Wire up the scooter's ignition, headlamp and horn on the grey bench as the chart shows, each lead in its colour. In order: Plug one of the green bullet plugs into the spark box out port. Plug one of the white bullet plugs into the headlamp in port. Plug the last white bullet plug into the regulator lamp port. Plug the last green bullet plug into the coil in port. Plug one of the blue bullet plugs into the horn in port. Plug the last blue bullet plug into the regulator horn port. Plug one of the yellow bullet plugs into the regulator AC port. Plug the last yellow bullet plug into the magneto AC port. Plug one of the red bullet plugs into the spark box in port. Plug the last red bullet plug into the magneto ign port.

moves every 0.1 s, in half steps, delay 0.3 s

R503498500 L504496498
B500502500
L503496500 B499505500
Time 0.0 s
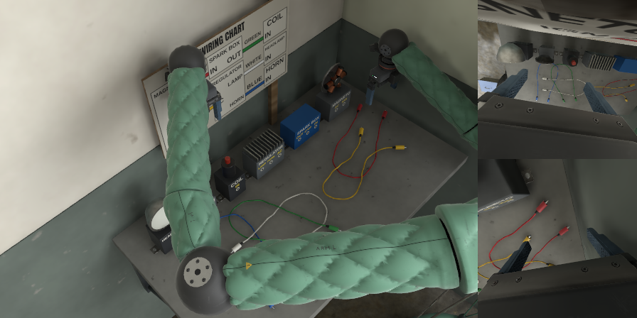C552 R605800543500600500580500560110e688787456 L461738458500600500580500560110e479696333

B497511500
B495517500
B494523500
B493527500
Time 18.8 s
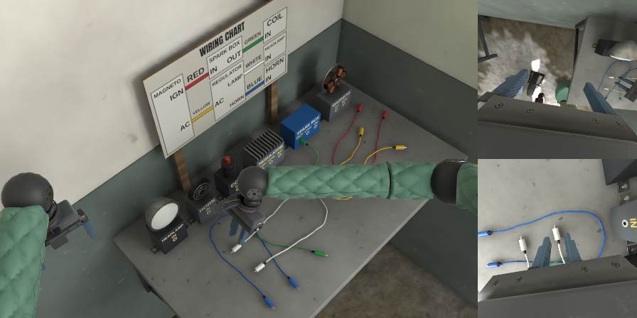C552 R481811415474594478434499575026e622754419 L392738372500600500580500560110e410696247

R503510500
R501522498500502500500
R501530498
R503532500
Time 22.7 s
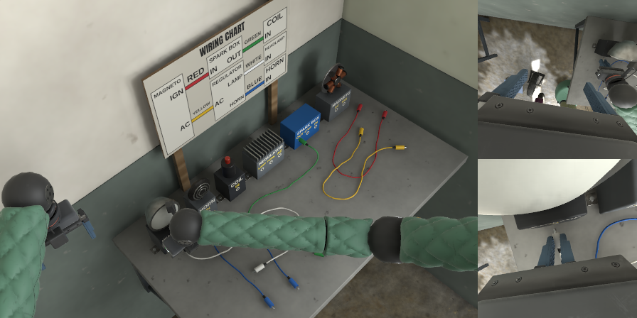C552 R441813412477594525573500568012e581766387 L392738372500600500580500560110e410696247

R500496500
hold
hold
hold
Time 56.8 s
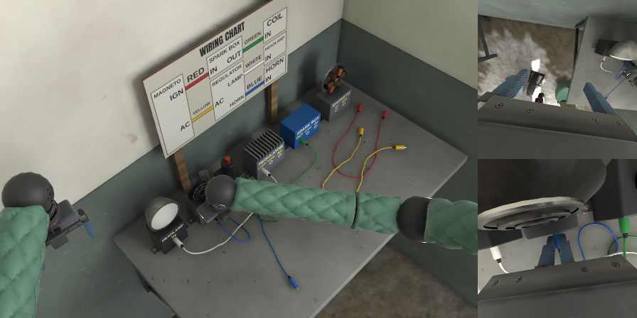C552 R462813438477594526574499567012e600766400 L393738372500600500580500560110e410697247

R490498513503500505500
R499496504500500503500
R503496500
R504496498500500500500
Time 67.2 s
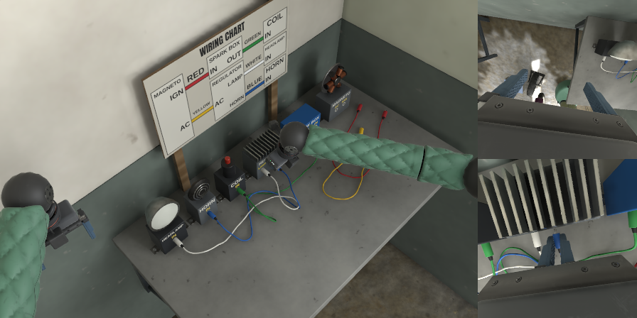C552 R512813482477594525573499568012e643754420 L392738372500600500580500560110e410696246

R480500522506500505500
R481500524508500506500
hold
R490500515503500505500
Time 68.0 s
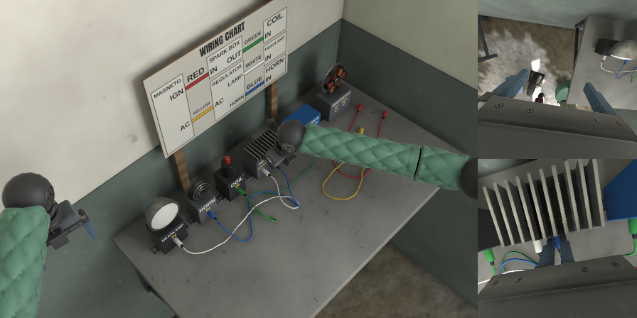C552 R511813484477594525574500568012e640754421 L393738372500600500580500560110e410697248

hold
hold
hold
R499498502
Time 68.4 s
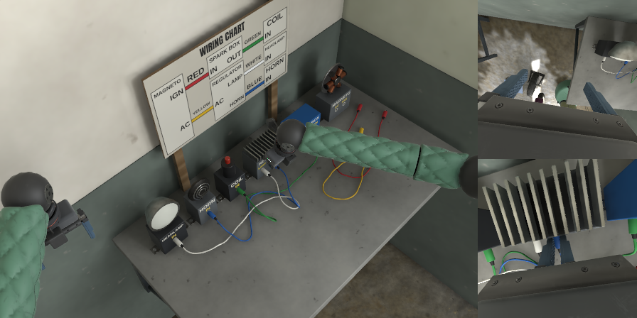C552 R511813484478594525573499568012e641754421 L392739372500600500580500560110e410697247

R495498506502500501500
R485500516505500507500
R477500525508500509500
R477500530
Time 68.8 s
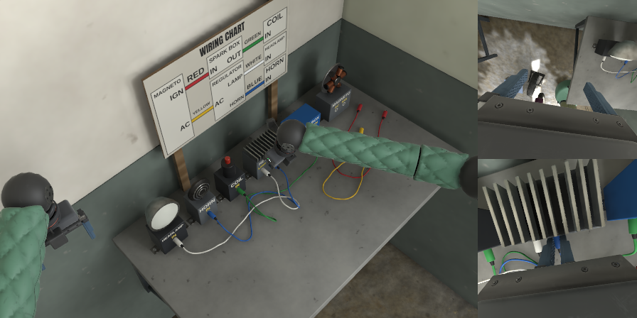C552 R511813484478594525573499568012e641754421 L392738372500600500580500560110e410697247

hold
hold
R479500527
R488500519505500507500
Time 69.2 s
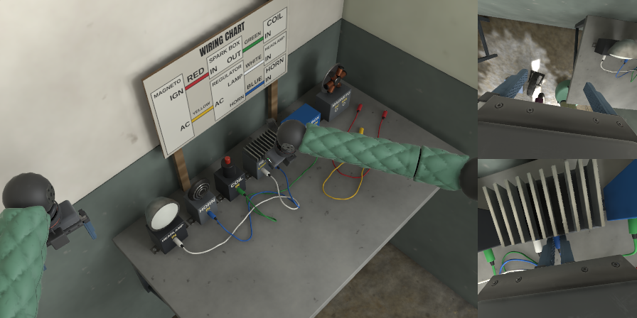C552 R511813484477594525574499568012e639754420 L393737371500600500580500560110e410697247

R497498508502500504500
R498498506502500501500
R496498505
hold
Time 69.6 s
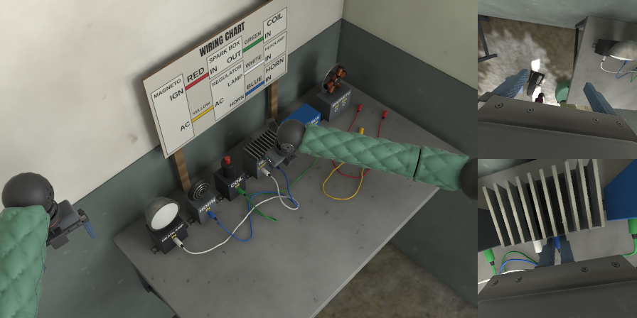C552 R511813484477594525574499568012e639754421 L392738372500600500580500560110e410697248

R495498506502500504500
hold
hold
R494498508
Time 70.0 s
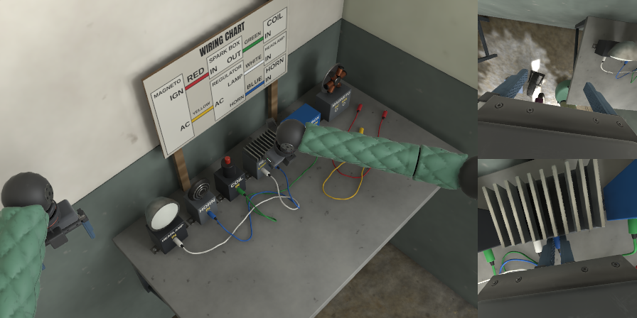C552 R511813484478594525574499568012e640754421 L392738372500600500580500560110e410697247

R484500518505500507500
R474502530510500510500
R471502533e466496504
hold
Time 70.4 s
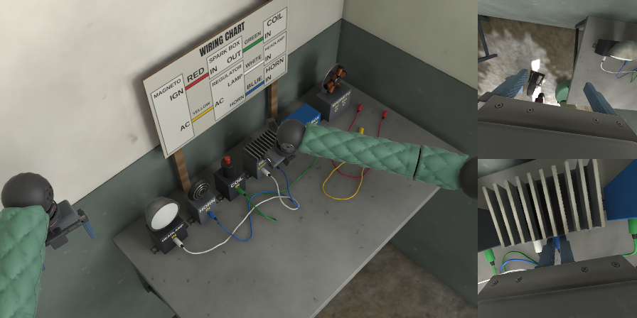C552 R511813484478594525574500568012e640754421 L392738372500600500580500560110e410697247

R473502535
R475502531
R500502503500500500500 B500500500
L502498501
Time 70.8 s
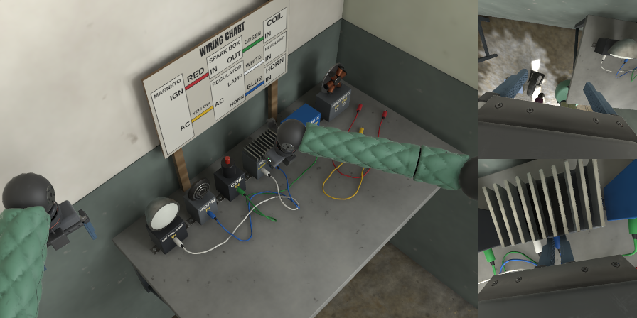C552 R511813484477594525574500568012e639753421 L393737371500600500580500560110e410697248

hold
hold
hold
hold
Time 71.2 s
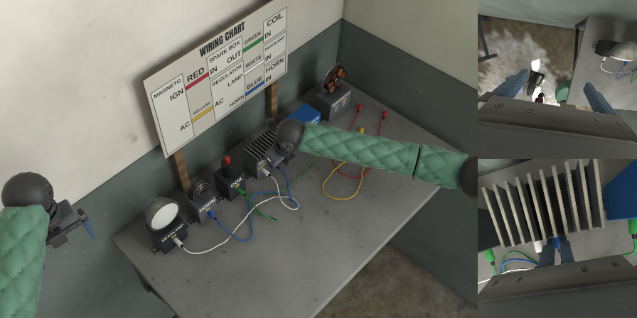C552 R511813484479595524574499568012e640753421 L392739373501600500580500560110e410697248

R499502502
hold
hold
hold
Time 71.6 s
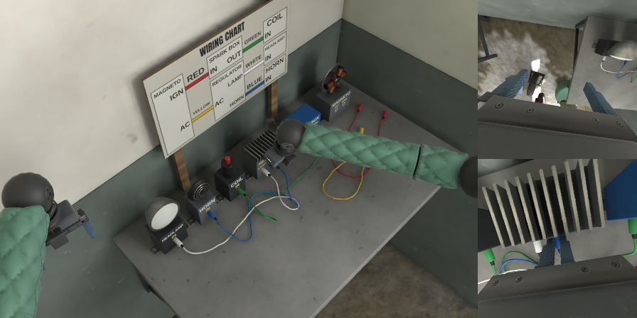C552 R511813484478594525574499568012e640753421 L393738372500600500580500560110e410697247

R504502498
R505500497
hold
hold
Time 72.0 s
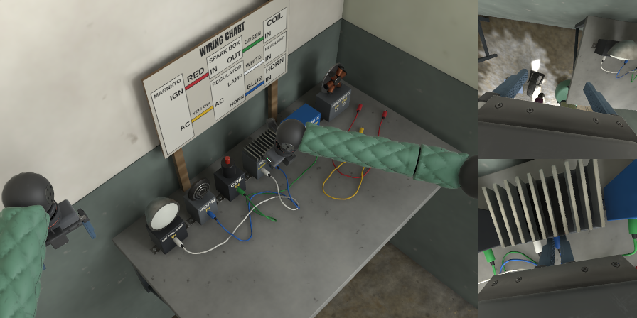C552 R511813484478594525574499568012e640753421 L393738372500600500580500560110e410697247

hold
R504496498500500500500
hold
hold
hold
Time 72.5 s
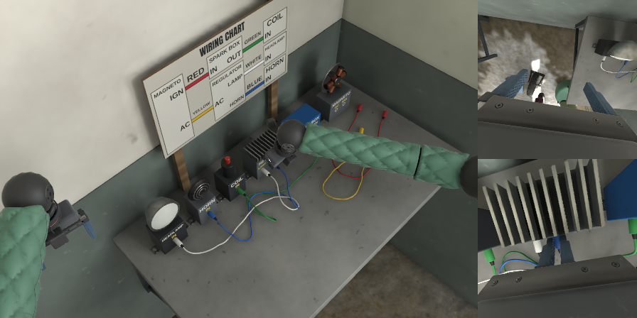C552 R511813484477594525573499568012e641754421 L392738372500600500580500560110e410697246

R504496498500500500514
hold
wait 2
R505492497
R511476489
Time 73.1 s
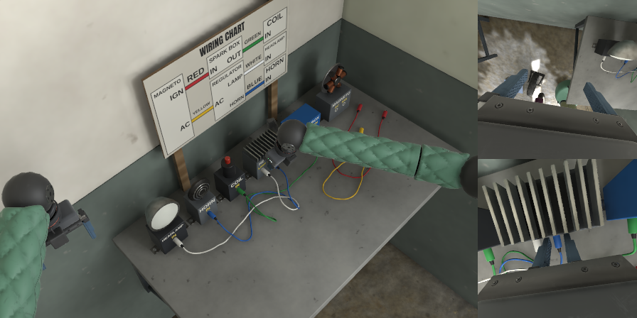C552 R511813483477594525573499568026e642754421 L393738372500600500580500560110e410696246

R531462486498508499500
R562456493498526499500
R589464504499546502500
R603486515499560502500
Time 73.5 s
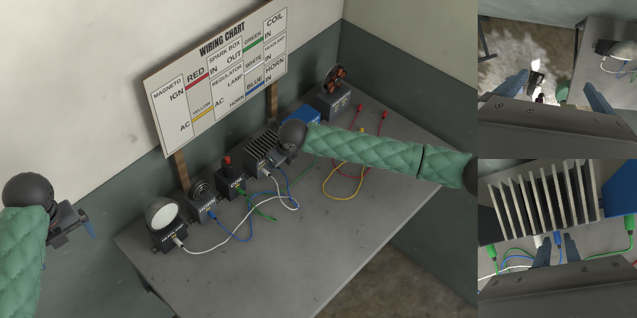C552 R512810482478594525574499567026e643753421 L392738372500600500580500560110e410697247

R607502526500568500500
R609510530500572500500
R609510530500570500500e529512482
R610510528500570500500
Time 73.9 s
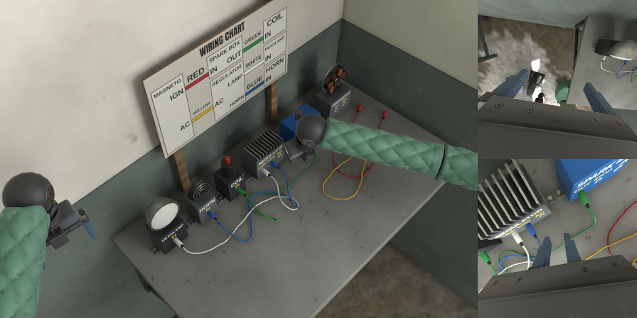C552 R531805483487594531593500537026e655754419 L393738372500600500580500560110e410696246

R612508529500572500500
R611508527500572500500
R610506525501572498500
R611508524501572498500e510510485
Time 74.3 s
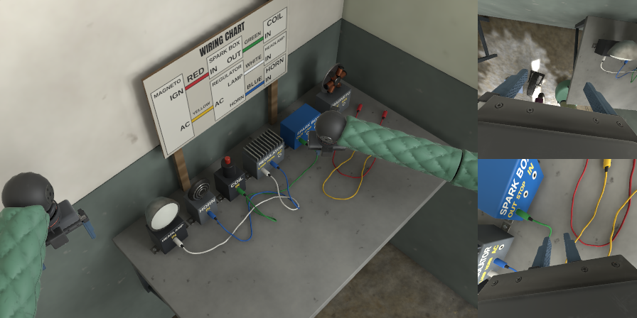C552 R554807489504594533599501486026e664757414 L392738372500600500580500560110e410697247

R607508523500570500500e507508488
R608508524500570500500e503510487
R605508522500570500500e498514486
R605508522501572498500e496512489
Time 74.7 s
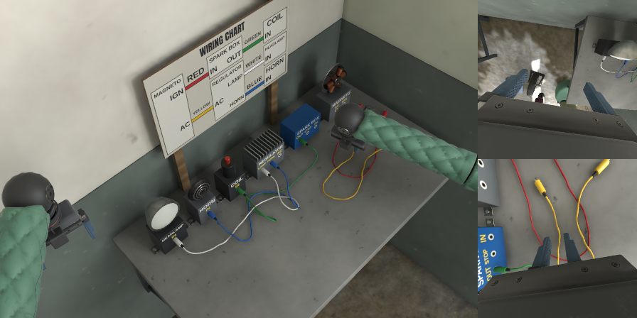C552 R577809495520594526578501437026e670760408 L393738372500600500580500560110e410697247

R602508522501568498500e493510492
R596506520500564500500e491508495
R584504516500558500500e488506499
R563504511498544499500
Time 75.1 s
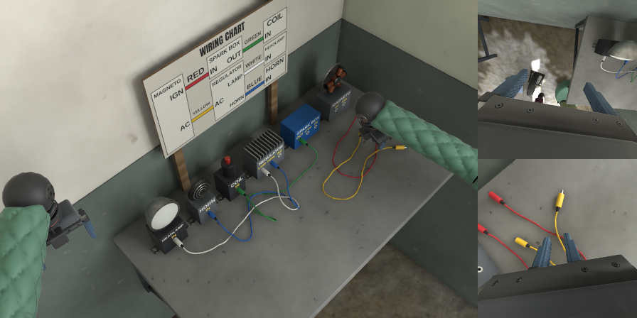C552 R600812499531594513536501407026e674763404 L393738372500600500580500560110e410697247

R539502505498526499500
R519498502501512498500
R506498499
hold
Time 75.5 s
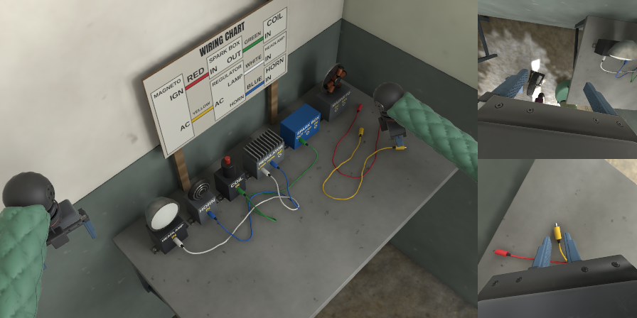C552 R615813502533594499499500400026e675764402 L393738372500600500580500560110e410697247

hold
hold
R501514498
R501532498
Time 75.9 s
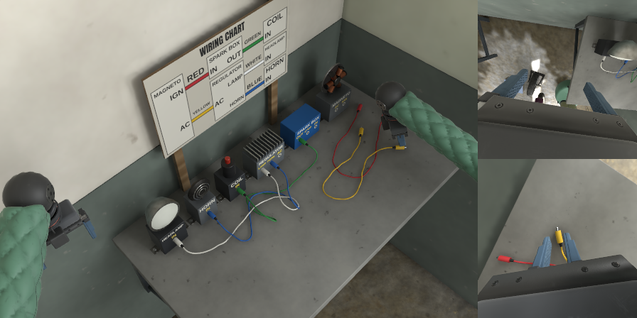C552 R617813503534594499496501400026e675765402 L393738372500600500580500560110e410697247

R502538497498498499500
R501534498
R501520498
hold
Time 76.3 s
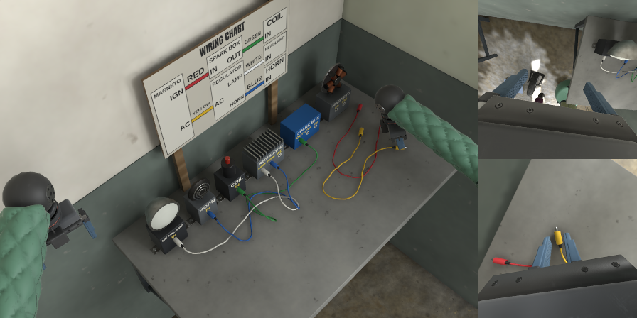C552 R616818503534594499496500400026e674765401 L393738372500600500580500560110e410697247

hold
R501496498500500500474
hold
R501498498
hold
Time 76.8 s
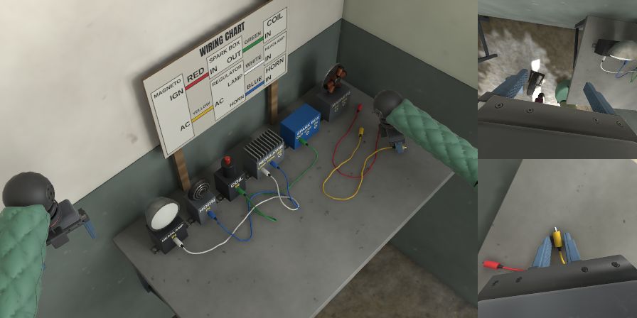C552 R616822503534594499497500400026e673766400 L393738372500600500580500560110e410697247

hold
hold
R503478500
R503452500499498502500
R503420500500486500500e515476522
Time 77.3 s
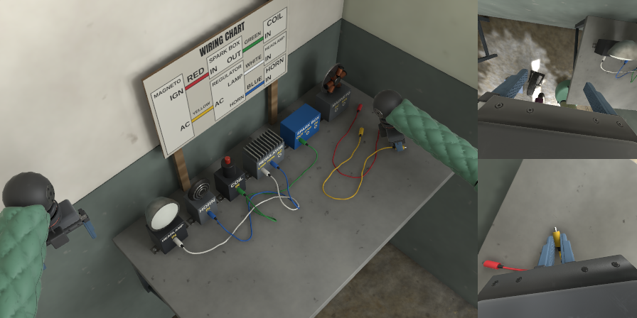C552 R616822503534594499497500400012e673766400 L393738372500600500580500560110e410697247

R500398500500472500500e528466529
R493386499500456500500e532460533
R478390498499444502500e530458533
R447414489500436500500e514462534
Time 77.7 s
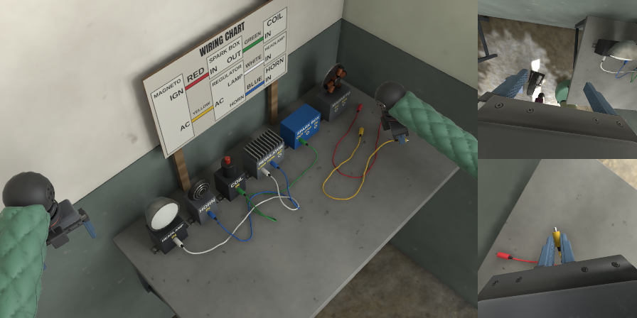C552 R617810503535594501504500400012e676764402 L393738372500600500580500560110e410697247

R416454480500434500500
R393484474500432500500
R380498472499430502500
R374506467499430502500
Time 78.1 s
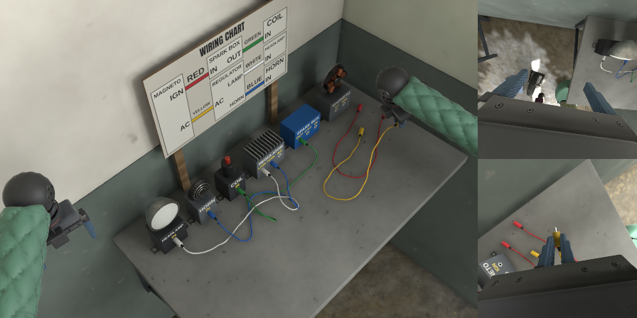C552 R608790501531594515545500410012e685755407 L393738372500600500580500560110e410697247

R378506468500432503500e450498524
R376506466500432503500e447496525
R376508466500432503500
R382512469499432502500
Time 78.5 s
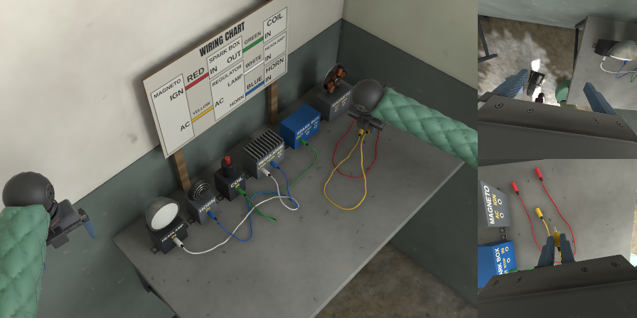C552 R583790496520594528583500444012e679754411 L393738372500600500580500560110e410697247

R385520468500428500500
R394526470502428501500
R404534473500430503500
R416542474499430502500e458494515
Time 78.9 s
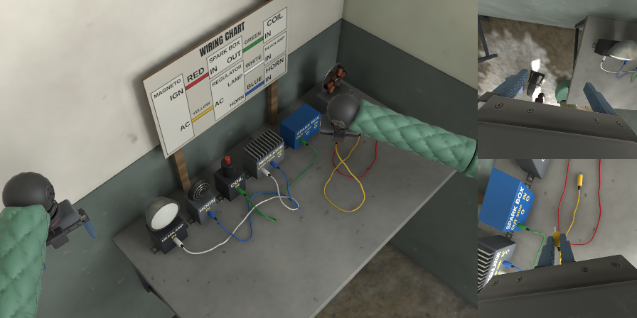C552 R557793490503594534600500491012e670754415 L393738372500600500580500560110e410697247

R420546478499432502500
R426552490499440502500
R429554503499450502500
R448544515502470501500
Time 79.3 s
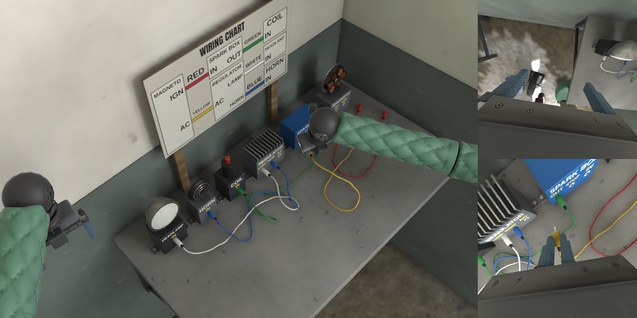C552 R536801484486594531591499542012e663753418 L392738372500600500580500560110e410697247

R467528520502488501500
R487514513
hold
hold
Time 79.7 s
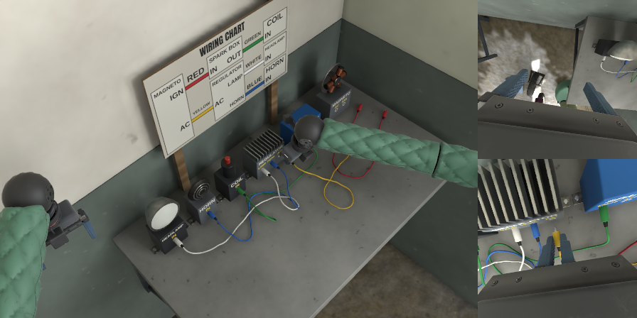C552 R522812486477594526574500567012e653753420 L392738372500600500580500560110e410696247

hold
R503498500
hold
R502498501
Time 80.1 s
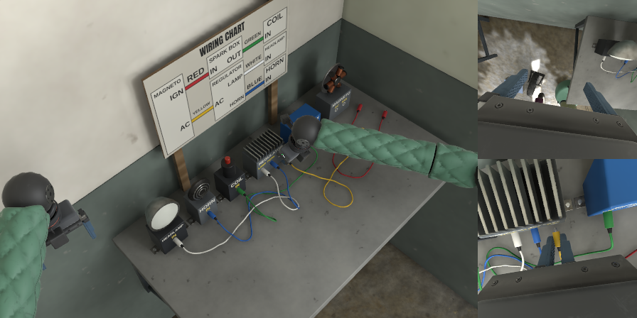C552 R521813487477594525574500568012e650753420 L393738372500600500580500560110e410696246

R499498504498500499500
R498498506
R494498508
R493498509
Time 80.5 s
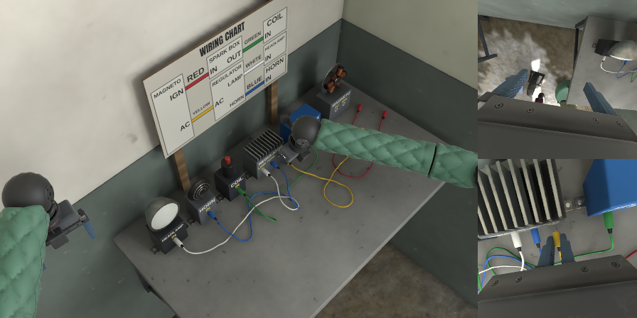C552 R521813487477594525574500568012e650753420 L392738372500600500580500560110e410696246

R490496513500500503500
R485498519503500505500
R481502524506500505500
R483502522508500506500
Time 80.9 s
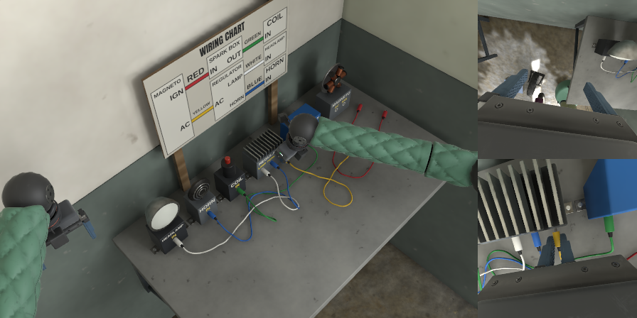C552 R520813488478594524574500568012e648753421 L393738372500600500580500560110e410696247

R483502522
R489500517503502505500
R497500510503502502500
R502500504502502501500
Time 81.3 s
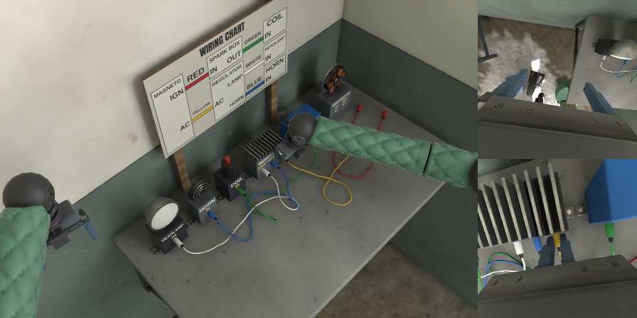C552 R519813490476594525573500568012e646753421 L393738372500600500580500560110e410697247

R503498500500502500500
R504498498
hold
hold
